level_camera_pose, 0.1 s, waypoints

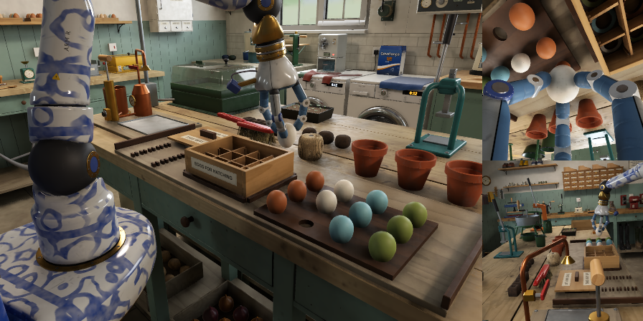R 91 206 719, 20 98 3, 27 -9 96, 32, tips 0 -24 147, 20 12 147, -22 13 147. Base. Camera 386, -1 36 93, 100 2 0
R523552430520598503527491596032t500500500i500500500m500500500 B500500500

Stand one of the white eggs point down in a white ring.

R520549445521598501538491592018t500507497i493496497m508495497
